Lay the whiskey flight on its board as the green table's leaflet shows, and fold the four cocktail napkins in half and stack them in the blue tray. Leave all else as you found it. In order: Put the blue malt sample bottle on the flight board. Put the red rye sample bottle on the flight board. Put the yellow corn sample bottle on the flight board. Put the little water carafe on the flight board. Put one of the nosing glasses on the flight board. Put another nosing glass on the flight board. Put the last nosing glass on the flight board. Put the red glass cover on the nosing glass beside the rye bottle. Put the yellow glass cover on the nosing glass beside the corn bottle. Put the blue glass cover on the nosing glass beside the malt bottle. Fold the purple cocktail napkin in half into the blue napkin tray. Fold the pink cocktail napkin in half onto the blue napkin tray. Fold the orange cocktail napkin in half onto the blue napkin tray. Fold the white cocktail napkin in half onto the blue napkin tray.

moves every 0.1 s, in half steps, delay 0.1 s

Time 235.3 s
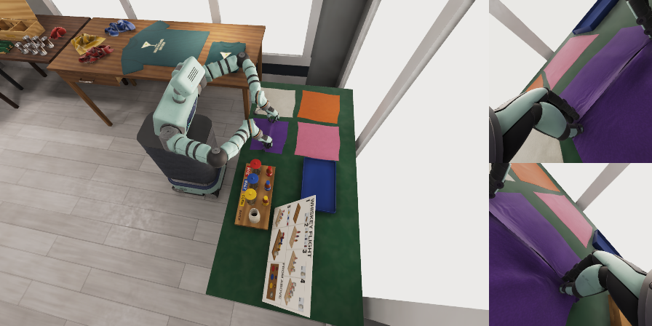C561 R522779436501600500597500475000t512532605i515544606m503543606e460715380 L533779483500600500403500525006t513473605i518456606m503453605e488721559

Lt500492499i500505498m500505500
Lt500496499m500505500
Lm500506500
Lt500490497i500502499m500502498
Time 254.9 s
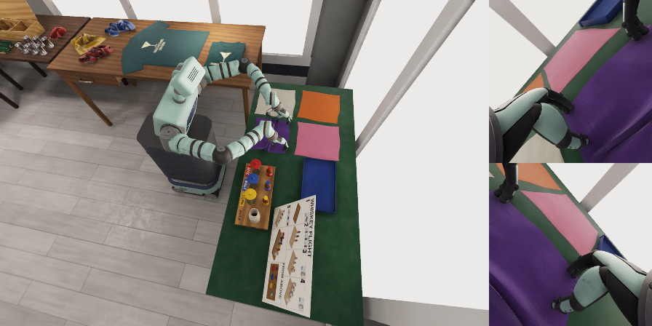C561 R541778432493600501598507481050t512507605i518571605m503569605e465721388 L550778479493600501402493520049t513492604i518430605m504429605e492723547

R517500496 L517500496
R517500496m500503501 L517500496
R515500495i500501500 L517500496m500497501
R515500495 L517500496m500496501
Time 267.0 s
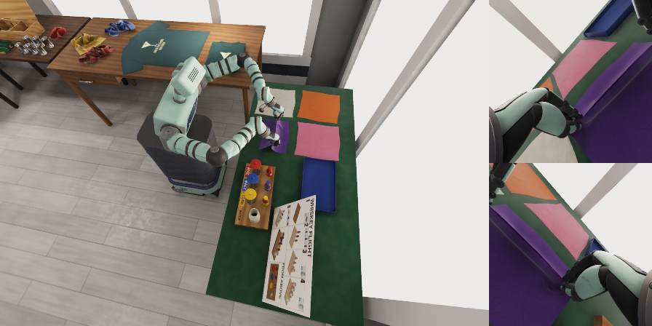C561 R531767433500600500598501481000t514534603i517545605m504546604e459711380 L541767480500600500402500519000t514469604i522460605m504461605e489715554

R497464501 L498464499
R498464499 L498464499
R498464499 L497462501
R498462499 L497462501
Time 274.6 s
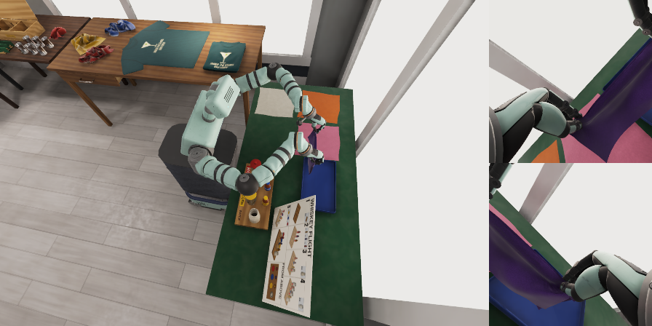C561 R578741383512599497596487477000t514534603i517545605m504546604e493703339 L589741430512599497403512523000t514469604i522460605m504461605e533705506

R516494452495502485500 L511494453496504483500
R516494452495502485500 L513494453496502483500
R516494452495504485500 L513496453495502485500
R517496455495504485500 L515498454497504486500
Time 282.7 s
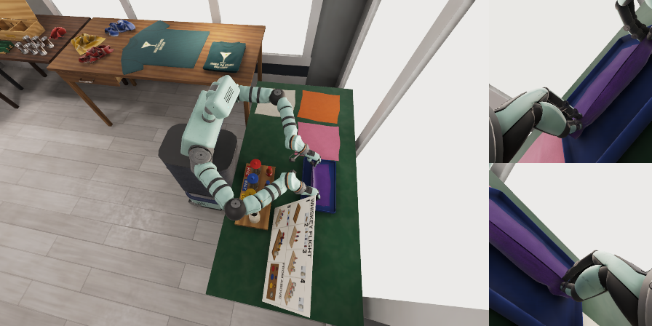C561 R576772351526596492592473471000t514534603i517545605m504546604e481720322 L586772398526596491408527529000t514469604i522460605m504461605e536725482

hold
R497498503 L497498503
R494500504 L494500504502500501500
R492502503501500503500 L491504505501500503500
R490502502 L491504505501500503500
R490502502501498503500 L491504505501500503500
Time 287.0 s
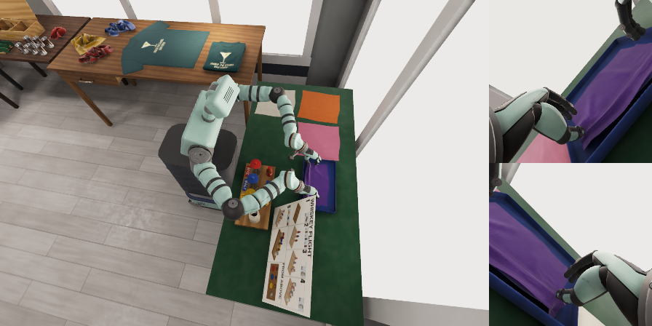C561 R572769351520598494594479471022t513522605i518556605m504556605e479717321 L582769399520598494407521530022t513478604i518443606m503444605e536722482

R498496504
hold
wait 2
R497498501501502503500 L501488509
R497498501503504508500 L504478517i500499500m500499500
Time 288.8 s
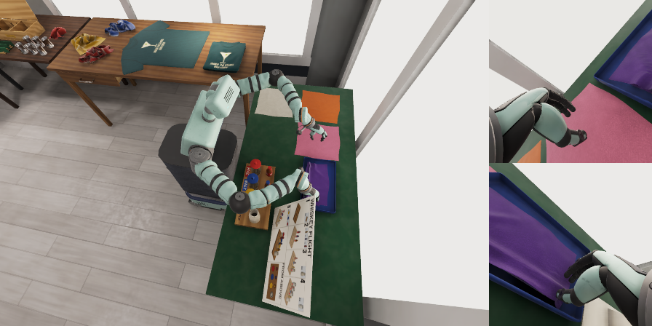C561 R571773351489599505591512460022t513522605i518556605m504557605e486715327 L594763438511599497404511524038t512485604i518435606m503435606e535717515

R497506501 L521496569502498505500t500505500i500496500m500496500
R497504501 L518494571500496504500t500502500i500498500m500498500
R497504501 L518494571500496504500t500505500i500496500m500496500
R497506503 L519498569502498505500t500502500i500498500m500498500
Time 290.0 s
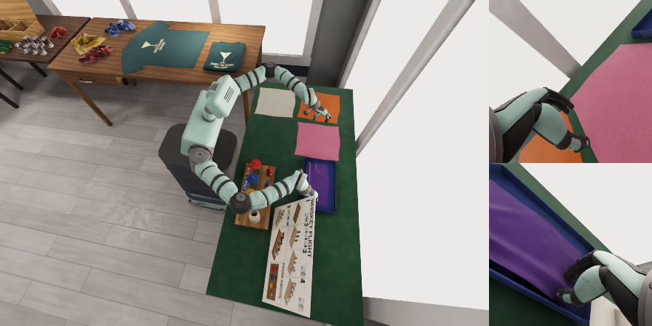C561 R571777352489599505591512460022t513522605i518556605m504556605e487717327 L604766469505600499402505521053t512494604i518428606m503428606e529719531

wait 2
L496496498
L497496497
Rm499501501
Ri501501501
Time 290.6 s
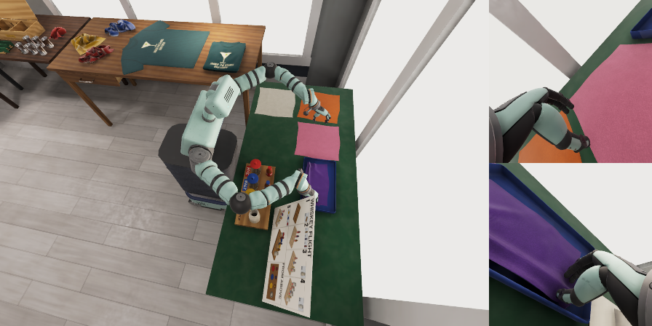C561 R571777352489599505591512460022t513522605i518556605m503556605e487717327 L604766469505600499402505521053t512494604i518428606m503428606e529720531

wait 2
Ri500501500
R497500501
R497502501m500501500
Rt500506500i500494500m501494500
hold
Rt500506500i500494500 L498498499
Rt500506500i500494500m500495500
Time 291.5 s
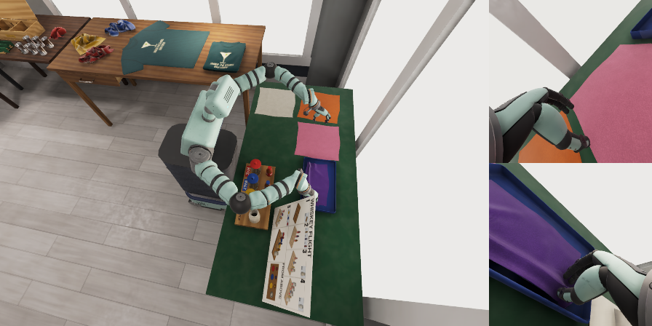C561 R571777352490599505591511460013t513526605i518551606m504551605e487717327 L604766469505600499402505521053t512494604i518428606m503428606e529720531

Rt500506500i500494500m500495500
Rt500506500i500494500m500495500
Rt500507499i500493499m500495500
Rt500507499i500493498m500495499
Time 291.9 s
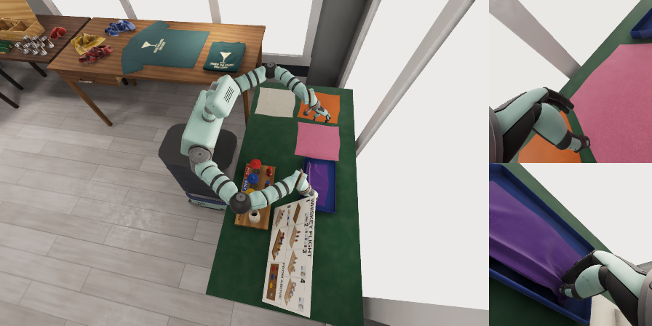C561 R571777352490599505591511460003t513531605i518546606m504546605e487717327 L604766469505600499402505521053t512494604i518428606m503428606e529720531

Rt500507499i500493498m500494500
Rt500503499m500495500
Rm500495500
Rt501510497i498495498m500498498
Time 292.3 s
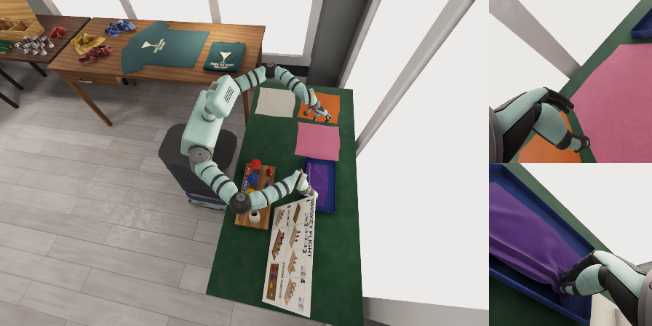C561 R571777352489599505591512460000t513532606i519542605m504541606e487717327 L604766469505600499402505521053t512494604i518428606m503428606e529720531

Rt501515496i498494498m500497498
Rt501518495i498492497
Rm500496498
hold
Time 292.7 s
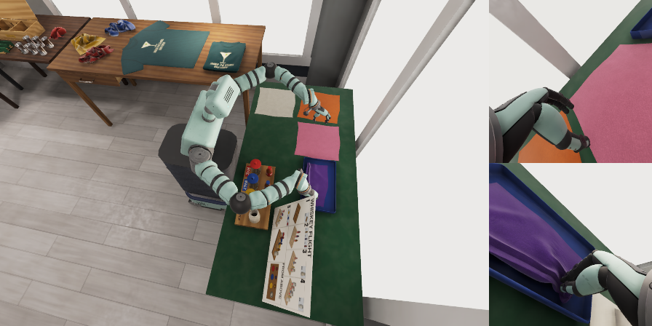C561 R571777352489599505591512461000t512534606i518542606m503541606e487717327 L604766469505600499402505521053t512494604i518428606m503428606e529720531

hold
R496500500
R496498500i499490496
R495496502
R494494504
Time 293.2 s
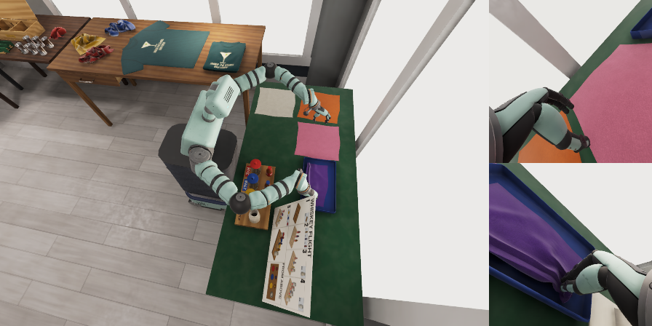C561 R571777352489599505591512460000t512534606i518543606m503541606e486717326 L604766469505600499402505521053t512494604i518428606m503428606e529720531

R492492503
R492490503
R494490504
Ri499490496
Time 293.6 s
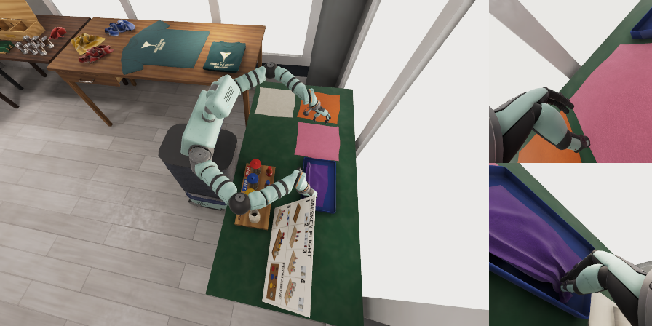C561 R570776353489599505591512461000t512534606i518543606m503541606e486716326 L604766469505600499402505521053t512494604i518428606m503428606e529720531

R497496501t501509497i499495498m501499498
Rt501499498i500504499m500507499
Rt500491499i500510500m500511500
Rt501490499i500513500m500511500
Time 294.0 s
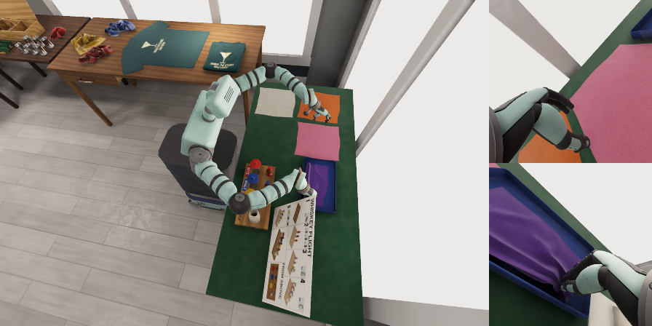C561 R569776353489599505591512461000t512534605i518544606m503543605e486716326 L604766469505600499402505521053t512494604i518428606m503428606e529720531

Rt501491500i500509500
Rt500496500i500503500m500503500
Ri500499500
hold
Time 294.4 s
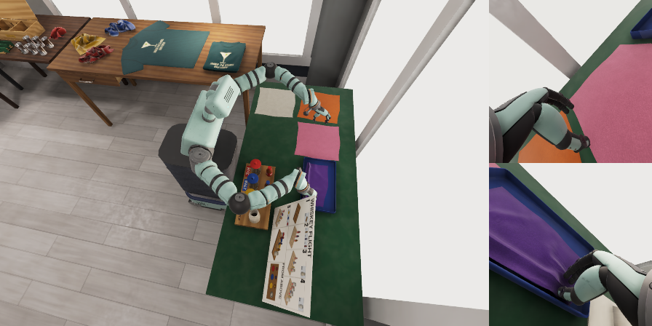C561 R569776353489599505591512460017t513525604i518554606m503554605e486716326 L604766469505600499402505521053t512494604i518428606m503428606e529720531

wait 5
R498494499
R498492499
R498486499
R498482499
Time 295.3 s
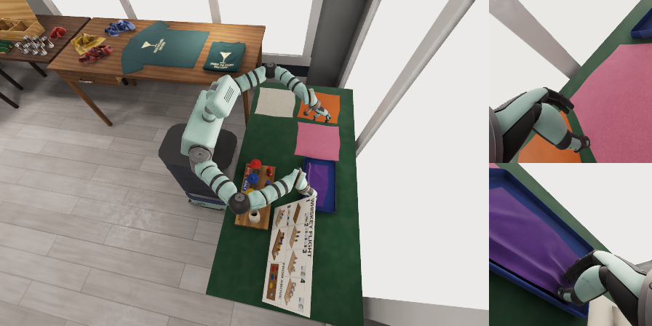C561 R570775353489599505591512460017t512525604i518554606m503554605e486716326 L604766469505600499402505521053t512494604i518428606m503428606e529720531

R497480501
R497480501
R500478500
R500478500
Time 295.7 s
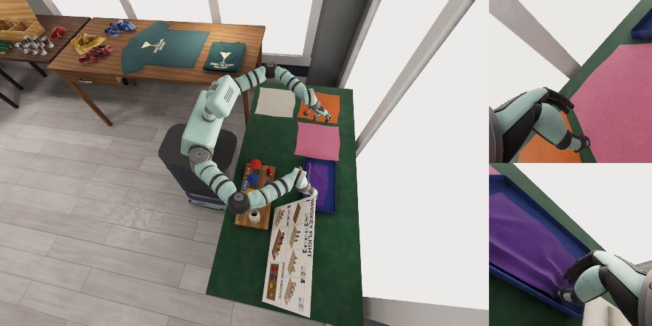C561 R570771352489599505591512460017t512525604i518554606m503554605e485714326 L604766469505600499402505521053t512494604i518428606m503428606e529720531

R497480501
R497482501
R499486502
R498490499
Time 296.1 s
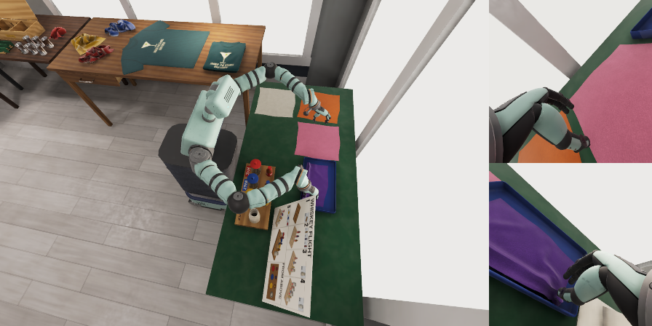C561 R570767353489599505591512460017t512525604i518554606m503554605e485713326 L604766469505600499402505521053t512494604i518428606m503428606e529720531

R498494499
hold
hold
R502490512499498497500t500498500i500503500m500503500
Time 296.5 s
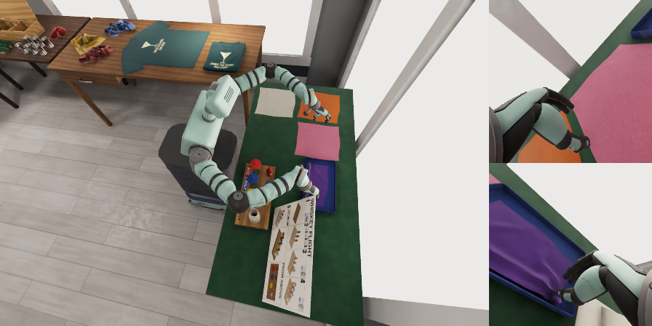C561 R570767352489599505591512461017t512525604i518554606m503554605e485713326 L604766469505600499402505521053t512494604i518428606m503428606e529720531

R507482525498496495500
R515476541495492491500t500492500i500508500m500508500 L498498499
R523472559494488489500t500488500i500512500m500512500 L500500500
R528480573498490490500t500485500i500514500m500514500 L500502500
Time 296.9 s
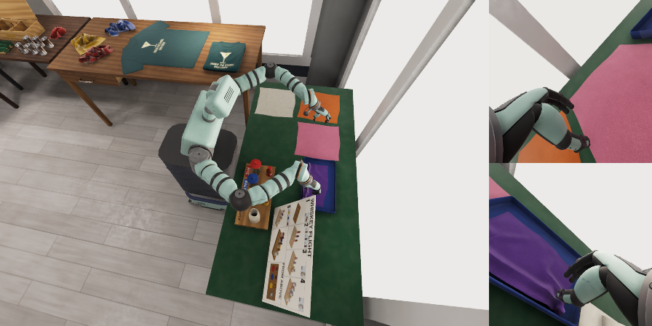C561 R573763359494600502593506465027t512520604i518559606m503560605e487712328 L604767468505600499402505521053t512494604i518428606m503428606e529720531

R529492580499492493500
R529498582498494495500e547502553 L498500499e504498491
R527500581500494496500e547500559 L499500497
R525502580500494496500 L499498497
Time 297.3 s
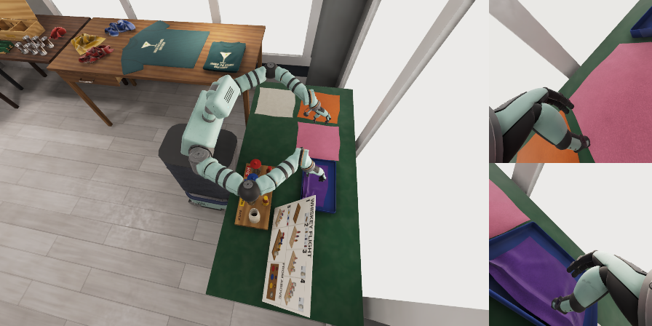C561 R580762377498600500595501470051t512508604i518571606m503571605e496711338 L604768468505600499402505521053t512494604i518428606m503428606e529719530

R526500583500494496500 L498500499
R527500581500494496500 L498500499
R527500581500494496500 L501500498t501500500m500501500
R527502581500494496500 L499500497
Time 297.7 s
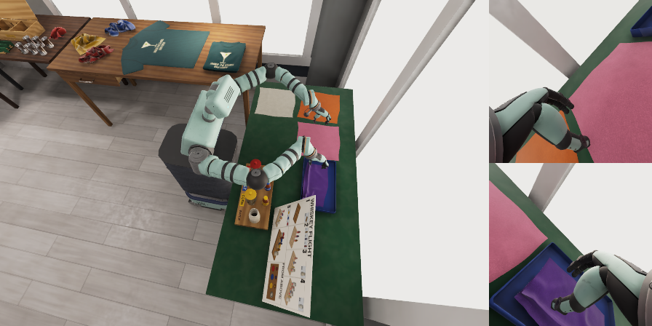C561 R587763397501600499597499475052t512507604i518571606m503572605e506713355 L605768468504600499402505521053t512494604i518428606m503428606e530719529

R526502578500494496500 L499500497
R522506572500496496500 L499502497
R518514564500496496500 L497504497
R514524549 L496510498
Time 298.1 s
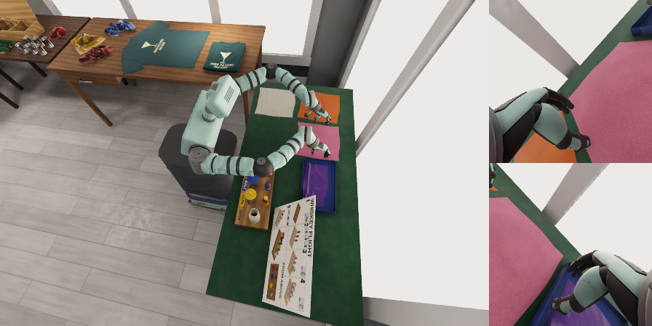C561 R593766414503600499598496479052t512507604i518571606m503572605e511717370 L605770468504600499402505521053t513493604i518428606m503428606e530720529

R510530537 L498514499
R505530524 L498516499
R501528513 L496516498
R498524506 L496514498
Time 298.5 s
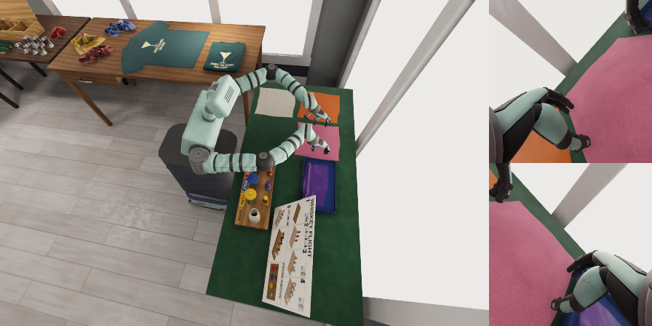C561 R595773420504600499598496479052t512507604i518571606m503572605e513722377 L605774468504600499402505521053t513493604i518428606m503428606e530722529

R497520501 L496512498
R496514498 L498510499
R496508498 L498506499
hold
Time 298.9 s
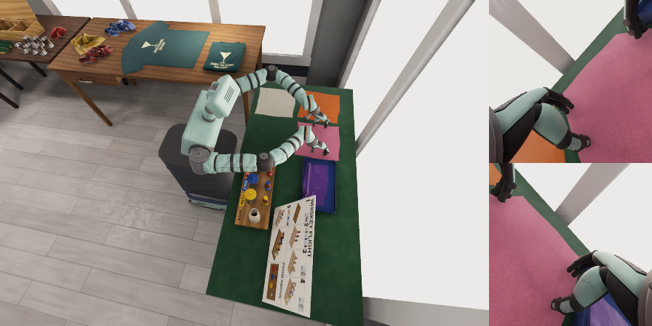C561 R595777420504600499598496479052t512507604i518571606m503572605e513724377 L605777468504600499402505521053t513493604i518428606m503428606e530724529

hold
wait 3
R495496496
hold
hold
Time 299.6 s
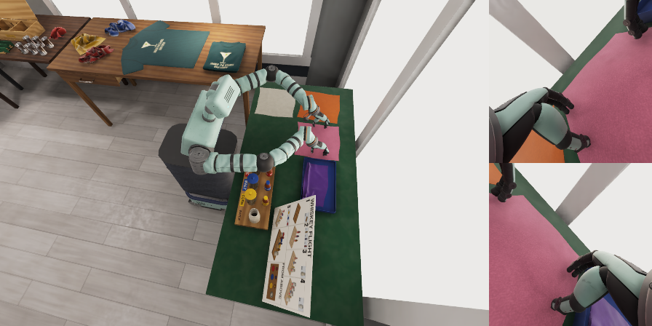C561 R595777420504600499598496479052t512507604i518571606m503572605e513724377 L605777468504600499402505521053t513493604i518428606m503428606e530724529

hold
R495500496 L496500498
R494504498 L496504498
R496504498e501502509 L496504498
R496504498 L496502498500498500500
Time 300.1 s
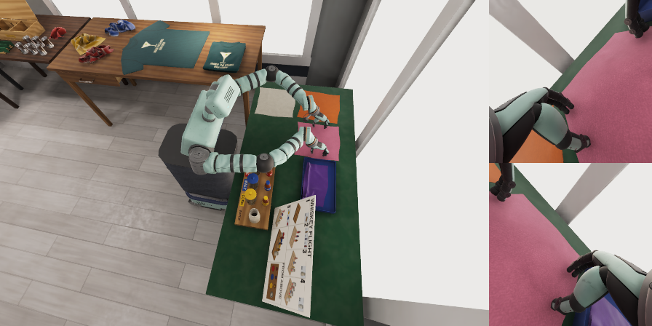C561 R595778420504600499598496479052t512507604i518571606m503572605e513724377 L605778468504600499402505521053t513493604i518428606m503428606e530724529

L496502498
R496500498 L496502498
R496502498
R496500498
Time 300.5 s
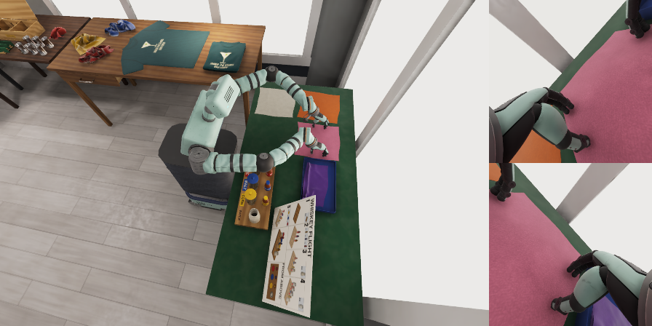C561 R595779420504600499598496479052t512507604i518571606m503572605e513724377 L605779468504600499402504520052t513493604i518428606m503428606e531724529

hold
hold
R499500497t500503500i500499500m500499500 L501500498t500498501m500501500
R501500498t500508500i500497500m500498500 L502500496t500494500i500503500m500502499
R503500499t500504500m500496500 L503502497t500497500i500501500m500502500
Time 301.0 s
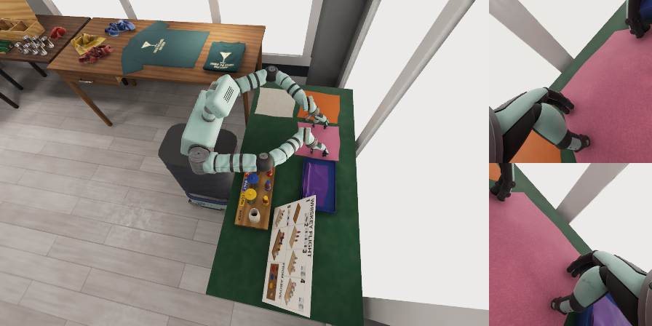C561 R595779420504600499598496479051t513507604i518571606m503571605e513724377 L605779468504600499402504520053t512494605i518428606m503429606e531725528

R503500497t500506500m500498500 Lt501496500i500504500m500505500
R503502497t500502500i500498500m500498500 L503502499t501500500i500504500
R503502497 L505502498i500504500m500505500
R503500497t501508499i500495499m500497499 L505502498i500505500
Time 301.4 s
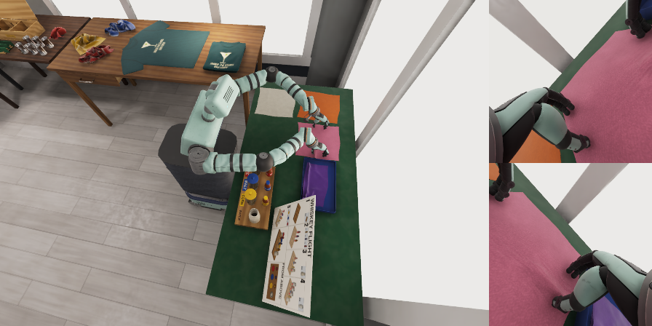C561 R596779420504600499598496479046t512509604i518568606m503568605e513725378 L606779467504600499402504520049t512495604i518432606m503434605e531725527

R503500497t500505500i500496500m500495500 L505502498t501493500i500502499m500501499
R503502497t500505500i500495500m500495500 Lt500496500i500502500m500502500
R503500497t500504500i500496500m500496500 L503502497i500502500m500501500
Ri500496500m500496500 L505502498t501491501i500505500m500503500
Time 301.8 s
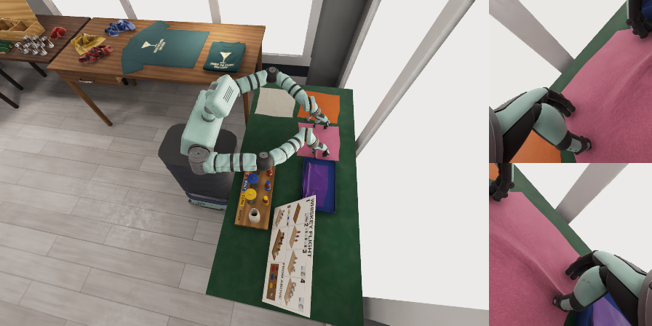C561 R597779419504600499598496479039t513512604i518563605m503563605e513725379 L607779467504600499402504520048t512496604i518435605m503436605e532725526

R503502497t500505500 Lt501497500m500504500
Rt500505500 L503502499t501492501i500502500m500501500
Lt501486499i500505499m500503499
Rt500503500 Lt500497500i500501500m501500500
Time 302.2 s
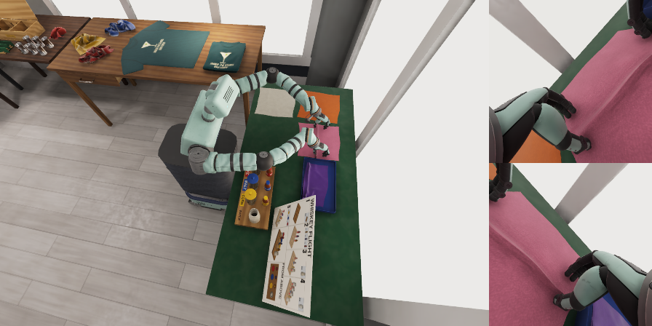C561 R598779419504600499598496479034t513514604i518560605m503560605e513726380 L607779467504600499402504520045t512496604i518440605m503439605e532725526

Rt501506499i500496499m500498499 Lt501491500i500504499m500503500
Rt501512498i500492498m500496499 Lt500496500i500498500m500500501
Rt501517497i500489498m500494499 Lt500493500
Rt500500501i500504501m500501501 Li500498501
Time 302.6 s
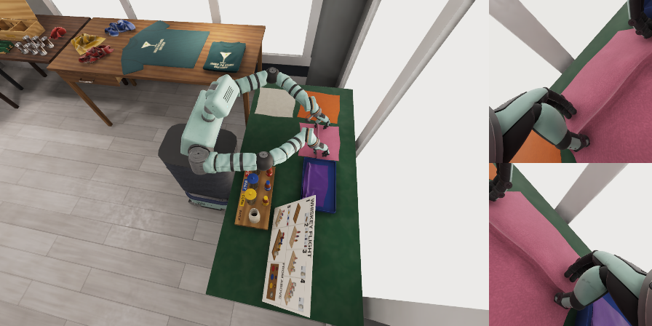C561 R598779419504600499598496479023t513520604i518554604m503558604e513726380 L608779467504600499402504520039t512492604i518442605m504441605e532725526

Rt499496501 Lt501495500m500501499
Rt499492502 Lt501489499i500505499m500503499
Rt499492501 Lt501494500i500502500m500502500
Lt501488499i500505499m500503500
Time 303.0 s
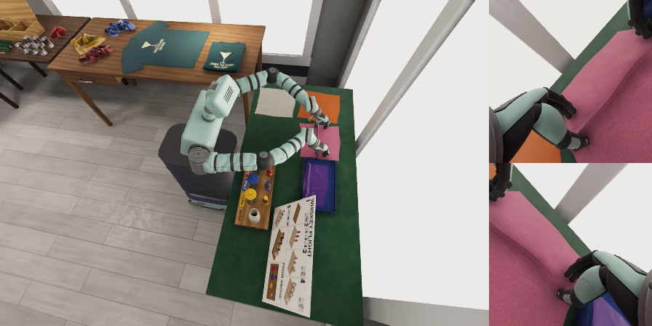C561 R598779419504600499598496479024t513523604i518559605m503559605e513726380 L608779467504600499402504520035t512490604i518443605m504442605e532725526

Rt499492501 Lt500497500i500499500m500499500
Lt501490499i500504499m500502499
Lt500498500i500499500m500500501
Rt500494501 Lt501491500i500503500m500502500
Rt500494501 Lt501486498i500506499m500504499
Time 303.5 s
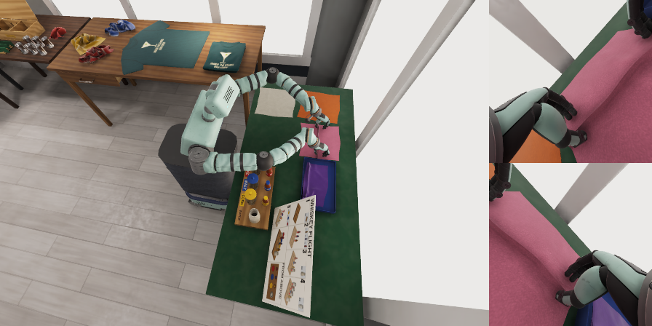C561 R598779419504600499598496479028t512519604i518560605m503559605e513726380 L608779467504600499402504520029t513486604i518445604m504444605e532725526

R496502498499498502500 L498502499502500501500t500498500i500498501m500499500
R498502499501498507500 L500502500501500507500t500498501i500493501m500495501
R498502499502500512500t500501500i500496500m500496500 L500500500502500512500t500499501i500500501m500502501
R494500500t500505500i500495500m500495500 Lt500497500i500504500
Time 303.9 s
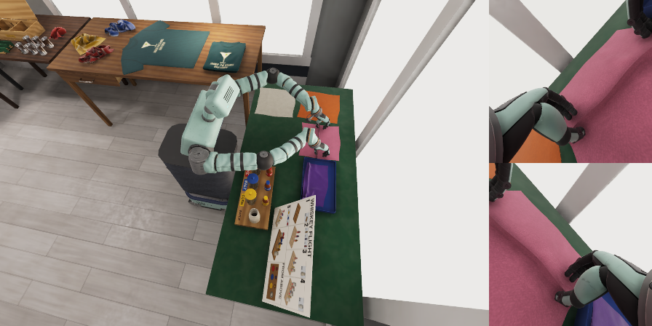C561 R598779419499600500598501479029t513518605i518559605m503559605e513726382 L608779467499600500402499520024t513480604i518444605m504443605e532725524

R491500501501500503500t500506500i500494500m500495500 L494500500t500495500
R489500500t500506500i500494500m500494500 L489502500t500495500i500505500m500505500
R489500500t500505500i500493500m500494500 L490500502t500496500i500505500m500505500
R491502501t500505500i500493500m500494500 L491500501t500496500i500505500m500505500
